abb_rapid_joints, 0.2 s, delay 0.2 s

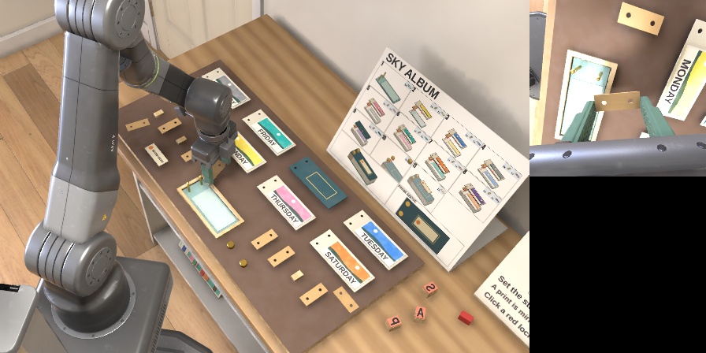R joints 17 38 107 0 35 96, 415 -179 79, 0 0 -100, 92 -40 0, 58. Torso joints 473. Base. Camera -429 -420 1208, 59 9 -80, 15 -99 0
MoveAbsJ [17.2,37.6,106.9,0.0,35.4,96.2], vmax, fine, tool0;
g_MoveTo 57.5;
Set_torso [472.8];
Set_base [0.0,0.0,0.0];

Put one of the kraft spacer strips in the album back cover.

MoveAbsJ [12.6,34.3,114.1,-0.3,31.6,121.9], vmax, fine, tool0;
g_MoveTo 51.5;
Set_base [0.1,0.0,0.0];
